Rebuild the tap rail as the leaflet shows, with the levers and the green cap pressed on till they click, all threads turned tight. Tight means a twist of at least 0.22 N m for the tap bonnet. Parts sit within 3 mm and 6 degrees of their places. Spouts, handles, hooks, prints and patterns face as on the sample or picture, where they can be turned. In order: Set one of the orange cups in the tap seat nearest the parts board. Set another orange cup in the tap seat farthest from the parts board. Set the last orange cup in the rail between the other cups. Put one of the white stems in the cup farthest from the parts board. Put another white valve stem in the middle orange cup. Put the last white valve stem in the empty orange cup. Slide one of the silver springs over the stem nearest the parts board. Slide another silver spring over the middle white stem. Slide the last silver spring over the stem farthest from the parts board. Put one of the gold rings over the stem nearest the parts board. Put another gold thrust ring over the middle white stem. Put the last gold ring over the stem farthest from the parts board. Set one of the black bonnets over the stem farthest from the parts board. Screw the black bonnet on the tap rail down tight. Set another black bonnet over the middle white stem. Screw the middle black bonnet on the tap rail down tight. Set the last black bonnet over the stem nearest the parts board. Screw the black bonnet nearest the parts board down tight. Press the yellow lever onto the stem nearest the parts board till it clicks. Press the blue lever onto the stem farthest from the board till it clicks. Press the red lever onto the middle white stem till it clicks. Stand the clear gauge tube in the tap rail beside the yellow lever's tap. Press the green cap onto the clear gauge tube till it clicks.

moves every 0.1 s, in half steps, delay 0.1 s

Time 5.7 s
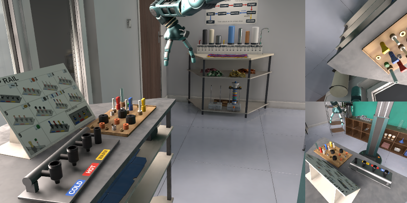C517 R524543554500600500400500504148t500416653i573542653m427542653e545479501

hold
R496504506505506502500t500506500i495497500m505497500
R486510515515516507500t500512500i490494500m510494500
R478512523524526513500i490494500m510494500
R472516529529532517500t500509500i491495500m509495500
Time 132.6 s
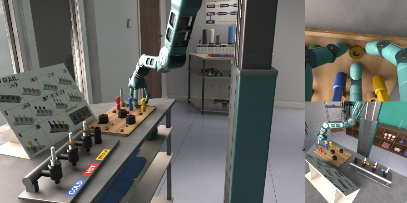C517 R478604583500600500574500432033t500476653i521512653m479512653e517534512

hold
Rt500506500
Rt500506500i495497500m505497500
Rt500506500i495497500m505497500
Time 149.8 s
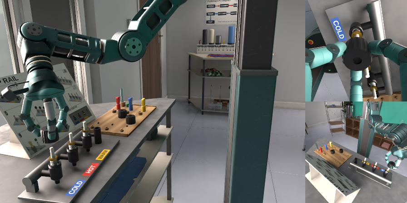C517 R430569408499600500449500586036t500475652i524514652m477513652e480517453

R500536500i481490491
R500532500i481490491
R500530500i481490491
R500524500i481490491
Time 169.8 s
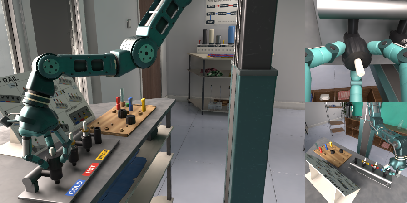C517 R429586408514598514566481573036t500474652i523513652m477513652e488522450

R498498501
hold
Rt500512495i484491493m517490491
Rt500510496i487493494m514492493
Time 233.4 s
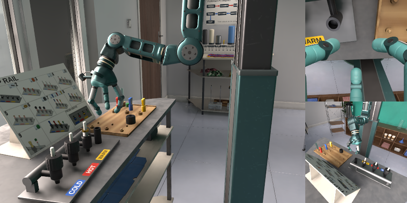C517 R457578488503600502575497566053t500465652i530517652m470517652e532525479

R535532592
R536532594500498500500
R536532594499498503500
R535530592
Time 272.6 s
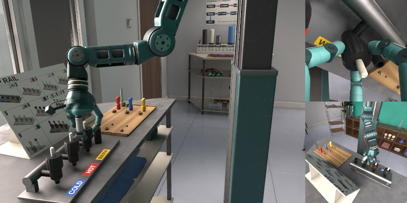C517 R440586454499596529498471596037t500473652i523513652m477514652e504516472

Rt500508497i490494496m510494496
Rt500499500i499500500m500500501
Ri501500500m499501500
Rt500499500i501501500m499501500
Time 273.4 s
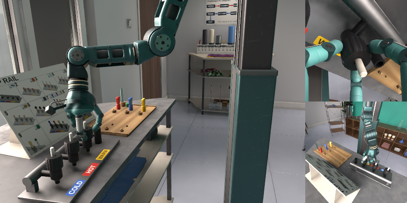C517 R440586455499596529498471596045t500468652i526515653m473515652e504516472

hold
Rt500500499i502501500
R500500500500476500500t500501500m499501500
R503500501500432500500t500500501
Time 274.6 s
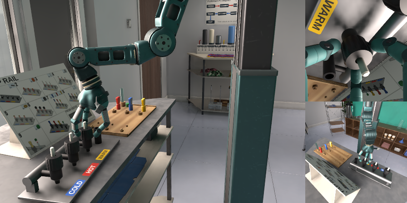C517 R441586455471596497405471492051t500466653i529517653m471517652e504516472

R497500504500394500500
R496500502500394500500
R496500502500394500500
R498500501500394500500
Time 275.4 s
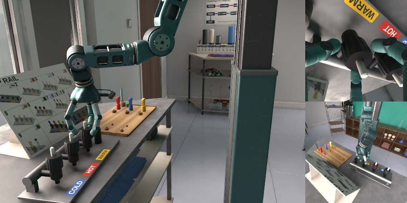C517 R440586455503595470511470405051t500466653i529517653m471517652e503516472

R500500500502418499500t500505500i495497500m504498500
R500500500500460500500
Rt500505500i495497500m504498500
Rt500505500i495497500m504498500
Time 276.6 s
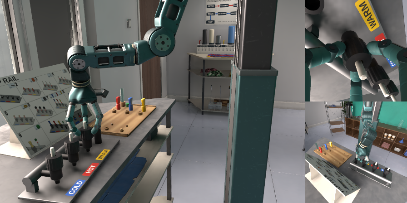C517 R441586455502596471506471405037t500474652i523513652m475514652e504516472

R504498498500606500500
R504498498500606500500
R501498497500606500500
R501500497499606498500
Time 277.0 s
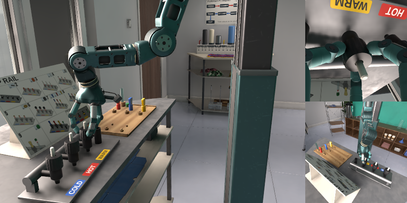C517 R441586455480596479436471429037t500474652i523513652m475514652e504516472

R499498498500606500500
R499498498500606500500
R497500499500608500500
R497498499500608500500
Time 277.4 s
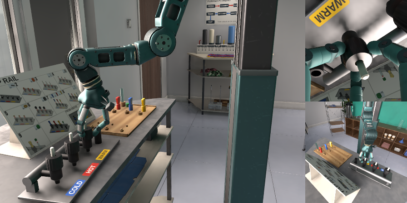C517 R441586455471596499404471496037t500474652i523513652m476514652e504516472

R497498499498606501500
R496500500499606503500
R496498502501608502500
R495498503500608500500
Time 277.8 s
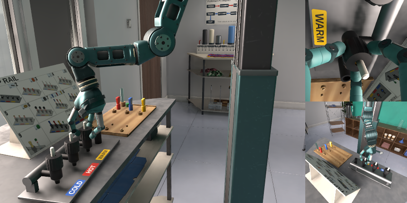C517 R441586454479596521431471566037t500474652i523513652m476514652e504516471

R496498505500608500500
R496498505499608503500
R497500504499584503500
R497500504501544502500
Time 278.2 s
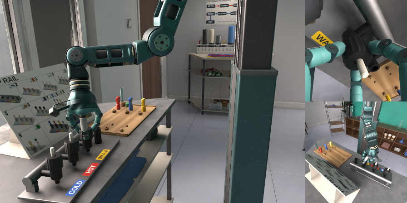C517 R441586454498596529491471595036t500474651i523513652m477513652e503516471

hold
hold
Rt500511496i484491493m515493493
R500500504t500504499i494497498m505497498
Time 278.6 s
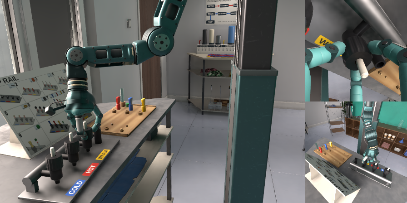C517 R440586454500596529496471596036t500474652i523513652m477513652e503516471

Rt500499500i501500500m499500500
Rt500499500m499501500
Rt500498500i501501500m498501500
Rt500498500i501501500m498501500
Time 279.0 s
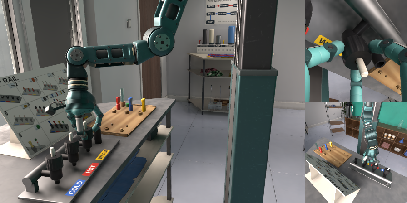C517 R441586454500596529497471596041t500471652i525515653m476514652e503516472

Rt500496500i504502500m496502500
Rt500495500m496502500
Rt500495500
Rt500498500m498501500
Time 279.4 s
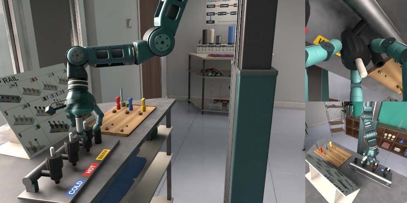C517 R440586455500596529497471596050t500466652i529517653m472516652e503516472

R500496500
R500476500
R500452500
R502424504498504501500
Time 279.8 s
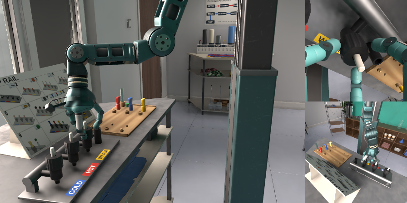C517 R440581455500596529497471596051t500466652i529517653m471517652e504516472

R504406512496508502500t500502500i497498499m502499500
R513414538496514502500t500504500i495497499m504498500
R527436567496520502500
R536468590494522501500t500504500m504498500
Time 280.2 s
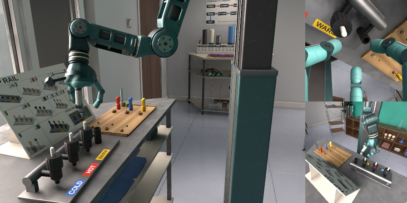C517 R444563462500597526508474596044t500469652i526515652m474515652e508518475

R540496601494520501500t500499500i499500500m501500500
R541512603495520503500t500504499i494497498m506497498
R540518601495522503500t500501500i499499500m501499500
R539520599495520503500t500503500i496498499m505497499
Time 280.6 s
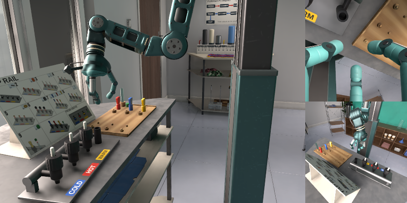C517 R452564485502598520523480595037t500472652i522513651m478513651e519520481

R542518600495520503500t500509497i490494496m511494496
R543518602495520503500t500501500i499500500m501500500
R540518601494520501500t500499501i504502502m496502502
R540520601494522501500i507504503m493504503
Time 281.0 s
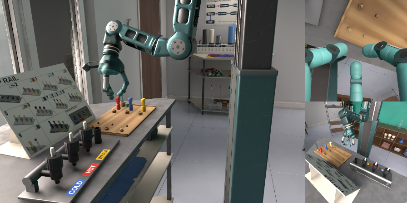C517 R462568506503599514538486591030t500475651i519511651m481511651e524521484

R538520602496520502500
R540518601496520502500
R540518601496520502500
R541518603495520503500
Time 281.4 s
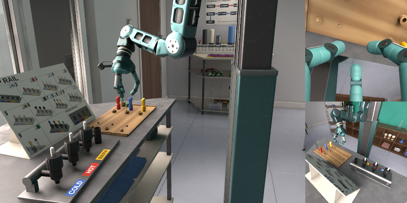C517 R470573529502600509552491585037t500473652i523513652m477513652e523520489

R538518602495520503500
R538518602494522501500
R540518601496520500500
R540518601496520502500
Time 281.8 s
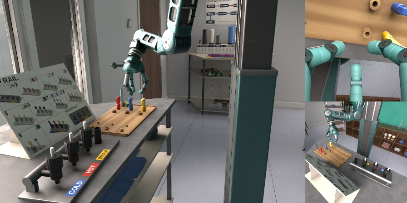C517 R479577551501600504565496576037t500473652i523513652m477513652e520517503

R538518593495520503500
R528524566496516502500
R515530537498510501500
R505522513
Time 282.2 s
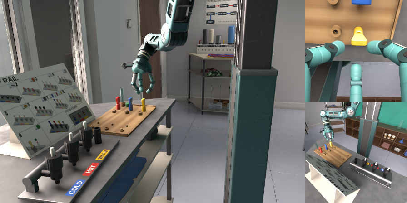C517 R486582566500600500574500568037t500473652i523513652m477513652e519512516

hold
R499500498
hold
R500502500
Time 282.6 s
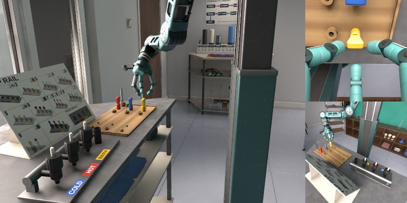C517 R486583566500600500574500567037t500473652i523513652m477513652e519511517

R499514498
R496528497
R497544499
R500554500
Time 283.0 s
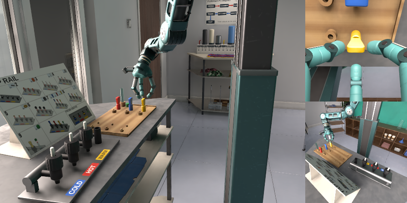C517 R485589566500600500574500567037t500473652i523513652m477513652e518510519

R500556500
R500554500e486468541
R498540501e486466541
R500526500
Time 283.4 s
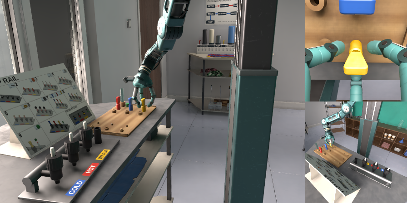C517 R485600566500600500574500567037t500473652i523513652m477513652e515504527

hold
hold
hold
Rt500503500i498499500m502499500
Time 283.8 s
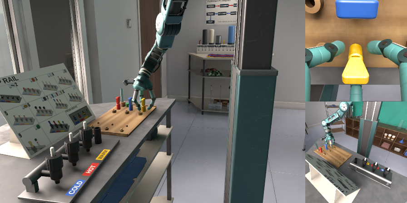C517 R485602566500600500574500567037t500473652i523513652m477513652e515503529

Rt500505500i496498500m504497500
hold
Rt500505500i496498500m504497500
Rt500505500i496498500m505497500
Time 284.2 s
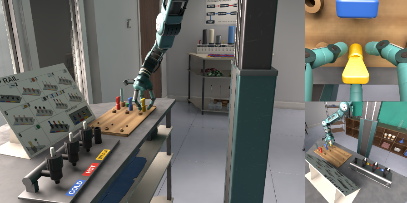C517 R485602566500600500574500567028t500478652i520511652m481511653e515503529

Rt500505500i496498500
Rt500505500i496498500m505497500
Rt500505500i496498500m505497500
Rt500505500i496498500m505497500
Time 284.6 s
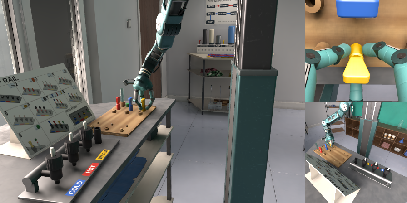C517 R485602566500600500574500567018t500483653i516509652m485509653e515503529

Rt500501500i499500500m502499499
Rt500513493i483490490m518490489
Rt500526483i469482475m532481473
R500498500t500535474i460477462m541477460
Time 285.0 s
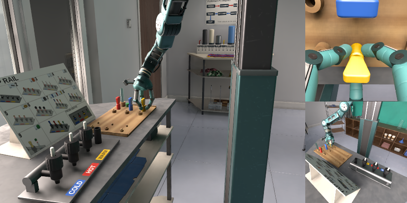C517 R485602566500600500574500567014t500485652i514508652m487507652e515503529

R498478501t500531478i463479467m537478466
R499458498t500525484i468482475m531482475
R491450475t500524485m530483476
R481448451t500527482i465480470m534481471
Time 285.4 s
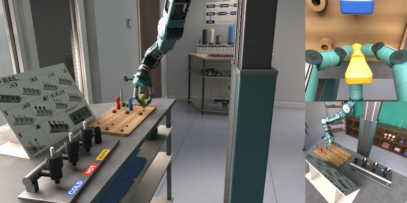C517 R484594564500600501574500567013t500487651i514508652m488507651e518510519

R471454427t500530479i462478465m537479466
R464466410500498500500t500531478i461477463m538478464
R460476399
R459478397497498499500
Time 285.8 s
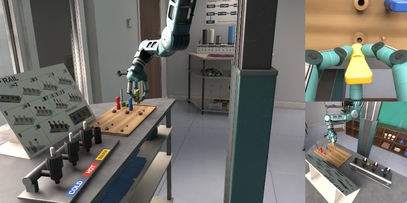C517 R477586546500600501573499568012t500487651i514508652m488507651e521517500

R459478397497498499500
R460478399498498501500
R460478399
R458476400500498500500
